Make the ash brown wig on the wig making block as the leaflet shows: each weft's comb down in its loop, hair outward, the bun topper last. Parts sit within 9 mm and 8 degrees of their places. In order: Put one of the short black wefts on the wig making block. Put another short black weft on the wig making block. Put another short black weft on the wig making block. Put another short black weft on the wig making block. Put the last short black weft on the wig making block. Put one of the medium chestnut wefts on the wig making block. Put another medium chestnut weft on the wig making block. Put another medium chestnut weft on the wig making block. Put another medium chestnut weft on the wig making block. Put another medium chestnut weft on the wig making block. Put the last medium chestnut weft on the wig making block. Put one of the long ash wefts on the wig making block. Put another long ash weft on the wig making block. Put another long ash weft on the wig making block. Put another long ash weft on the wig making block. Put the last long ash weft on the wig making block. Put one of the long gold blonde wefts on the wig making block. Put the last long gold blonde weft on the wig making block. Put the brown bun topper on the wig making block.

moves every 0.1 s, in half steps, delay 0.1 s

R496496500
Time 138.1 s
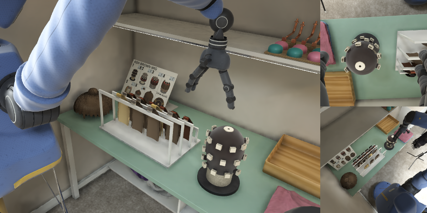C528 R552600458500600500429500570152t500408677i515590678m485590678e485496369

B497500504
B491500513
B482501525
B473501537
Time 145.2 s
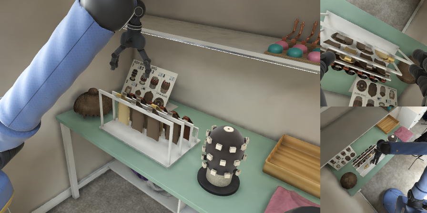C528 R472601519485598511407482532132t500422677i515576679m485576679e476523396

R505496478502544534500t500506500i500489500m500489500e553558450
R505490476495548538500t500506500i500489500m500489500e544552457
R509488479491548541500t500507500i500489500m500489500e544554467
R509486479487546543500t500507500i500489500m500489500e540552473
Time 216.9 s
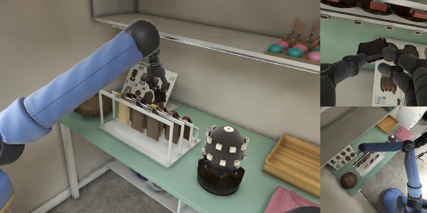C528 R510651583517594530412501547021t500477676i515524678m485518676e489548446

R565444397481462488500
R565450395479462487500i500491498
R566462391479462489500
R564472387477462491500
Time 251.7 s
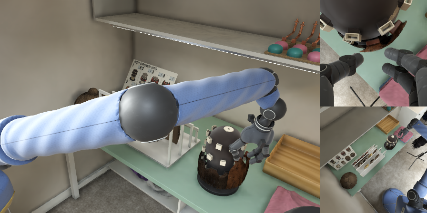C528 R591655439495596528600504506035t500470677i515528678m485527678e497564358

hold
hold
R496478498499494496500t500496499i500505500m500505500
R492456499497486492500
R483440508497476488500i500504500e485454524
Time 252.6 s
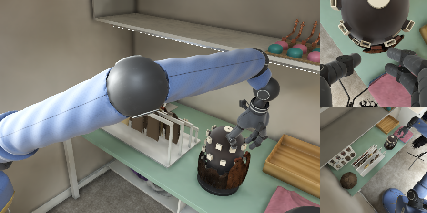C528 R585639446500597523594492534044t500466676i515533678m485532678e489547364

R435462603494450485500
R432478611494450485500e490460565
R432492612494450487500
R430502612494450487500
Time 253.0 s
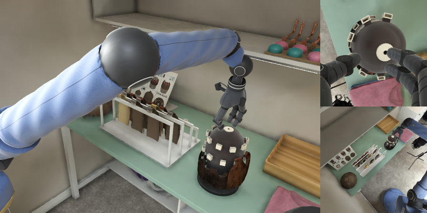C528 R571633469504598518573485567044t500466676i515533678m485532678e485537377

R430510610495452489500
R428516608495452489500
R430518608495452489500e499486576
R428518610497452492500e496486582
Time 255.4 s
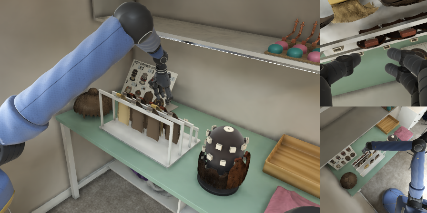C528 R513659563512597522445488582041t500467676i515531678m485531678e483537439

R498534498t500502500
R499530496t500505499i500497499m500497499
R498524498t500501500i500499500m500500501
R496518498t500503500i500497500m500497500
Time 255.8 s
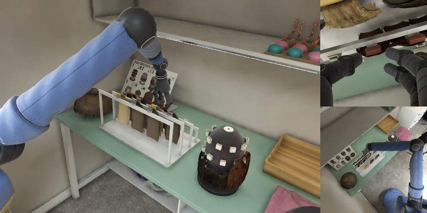C528 R514667562512597522445488582036t500471676i515529677m485529677e485541441

R496510498t500498501i500501501m500500501
R498502498
R498498498i500501500
Rt500503501i500496500m500496500
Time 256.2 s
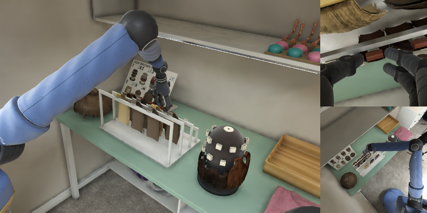C528 R514670562512597522445488582035t500471676i515529678m485529678e486542441

Rt500504500i500495500m500495500
Rt500505500i500495500m500495500
Rt500505500i500495500m500495500
Rt500501500i500499500m500499500
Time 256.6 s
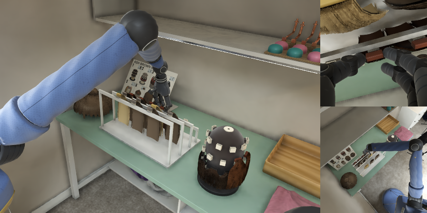C528 R513670562512597522445488582026t500476677i515525678m485524678e486542441

Rt500502499i500497499m500498499
Rt500503498
hold
Rt500504499i500495499m500498500
hold
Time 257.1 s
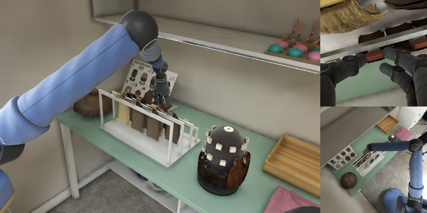C528 R514670562512597522445487582024t500477676i515525678m485521677e486542441

Rm500498500
R498494500
R498486500i500494498
R496474498t500502500i500495499
R496458498
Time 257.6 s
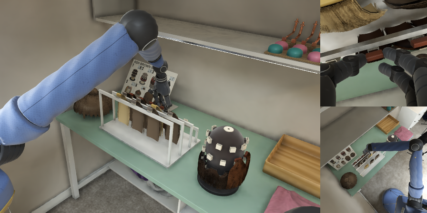C528 R513668562511597522445487582023t500477676i515524678m485520677e485541440

R498446498500498498500e484480496
R506430497501492492500t500504499e492484487
R517416494502486486500e499488474
R528404481503478478500e499484460
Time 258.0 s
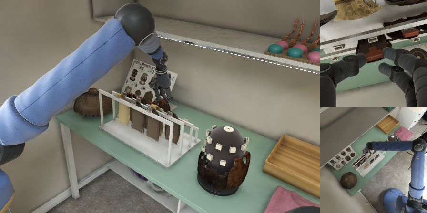C528 R516654562515596524440490579023t500477677i515524679m485520677e483536435

R534398468502470470500t500505498i500494498m500499499e501482442
R536404450498462466500i500493498m500498499e498478431
R534418436494458465500t500506498e508490420
R530436419488454468500t500506498i500492498m500498500e506492416
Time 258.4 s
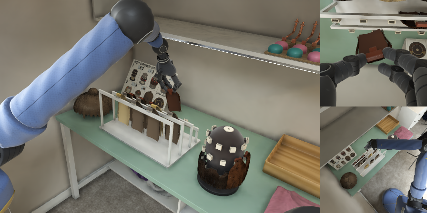C528 R524634552530590531420506560021t500478676i515524679m485519676e483532418

R528456405482450470500t500507498i500491497m500498500e492484416
R525472398477450473500e488482420
R521480396473450474500m500498500e506506420
R518488399472452480500e509512427
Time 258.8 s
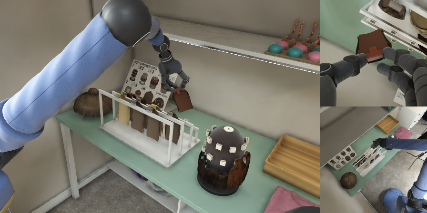C528 R530627531537588530408531523020t500478676i515524679m485517676e482530398

R516496401470454484500e496500437
R514498405469454486500e489494444
R507502410471454490500t500505499i500492498m500501500e507518440
R501510409470452494500e511524443
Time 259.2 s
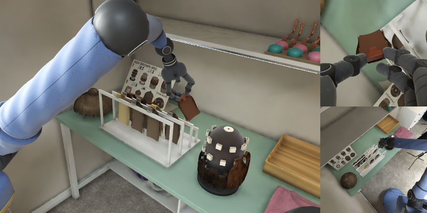C528 R533627510537590525411541482019t500478676i515524679m485516676e481531383

R497518411470452498500
R488522414472452501500t500504498i500493498m500501500
R482526415471450505500m500501500
R484530415473450507500t500503499m500502501e505520458
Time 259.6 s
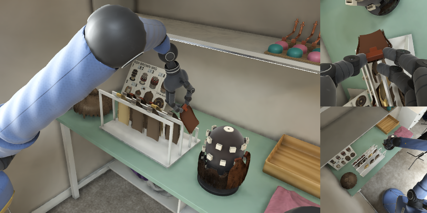C528 R532632491529594518425534443020t500478676i515524679m485517677e479531371

R486534420475450509500t500504499m500501500e519538458
R492538420476448511500t500506499i500491498m500499500
R499534423479450509500t500506498
R503532424481450510500
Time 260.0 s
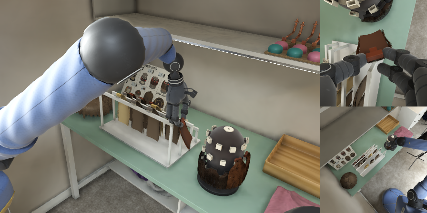C528 R530641474517598511452518414020t500478677i515524679m485517677e479535362

R509530427485450510500i500492497
R517528430487450510500t500504499i500493498m500501501
R522528432487452510500t500503499
R528528433489452509500m500501500
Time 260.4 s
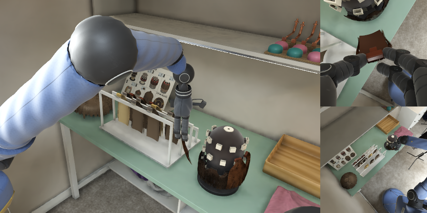C528 R533648459506600505486506401021t500478677i515524679m485517677e477534359

R534524434493452507500m500501500
R540520436495452507500t500503499i500494498
R544520439495454505500
R548518441498452502500i500493498
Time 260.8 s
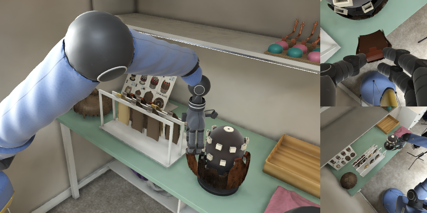C528 R542654445500600502522502402021t500477677i515524679m485518677e475532360

R551514442502450500500t500504499
R555508444504450497500
R555504448507452493500
R554500454510454487500
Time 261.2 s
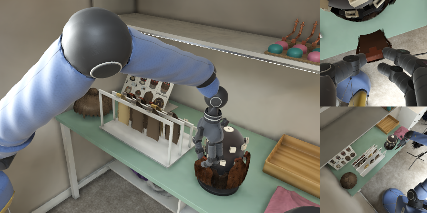C528 R555657433500600505556504417021t500477677i515524679m485518677e474531358

R551496462512456485500
R544494469512460485500
R535494478510466485500
R526494501510478487500
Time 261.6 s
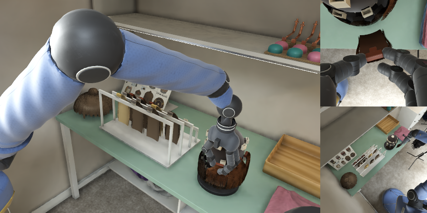C528 R565656427507599514579503439021t500477677i515524679m485518677e471532352

R521496525511488489500
R517500544511496493500t500503499i500494498m500501500
R514500552511500495500e531536494
R510500546511500495500e529534493
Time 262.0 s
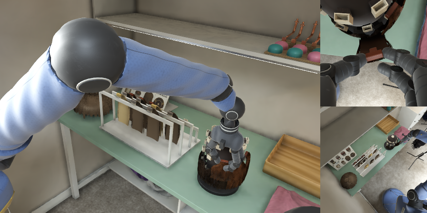C528 R570656435511597522582503443022t500477677i515524679m485519677e474536350

R506500533508500497500e522526499
R502496518
hold
hold
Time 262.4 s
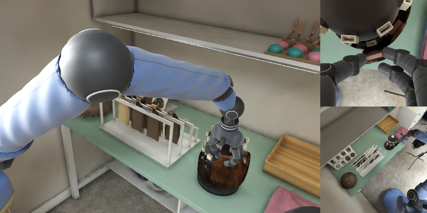C528 R571657440512596525582504443022t500477677i515524678m485519677e476538349

hold
R498498500
hold
R498498502
R498498502
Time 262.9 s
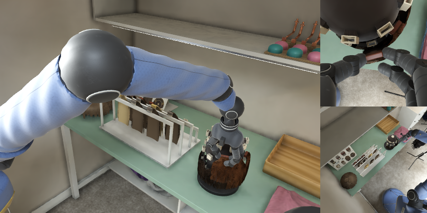C528 R571657440512596525582504443022t500477677i515524678m485519677e476538349

hold
hold
R501502510
R504506521
R503506523
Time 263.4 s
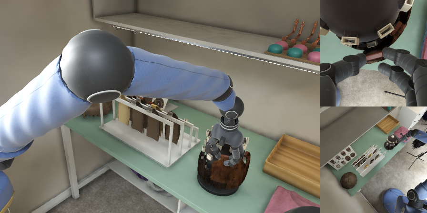C528 R571658442512596525582504443022t500477677i515524678m485519677e477539351

R502504518
R499506510
R498510502
R498512500
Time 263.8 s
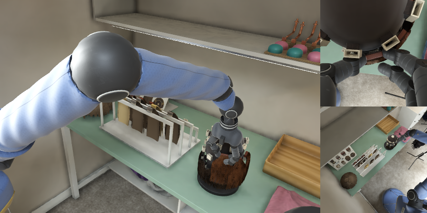C528 R572660445512596525582504443022t500477677i515524678m485519677e479540353

R498512500
R498510500
R498510500
R498510500
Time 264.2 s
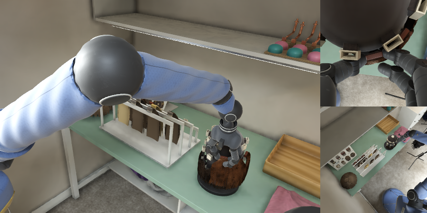C528 R572663445512596525582504443022t500477677i515524678m485519677e480542353

R498508502
hold
hold
hold
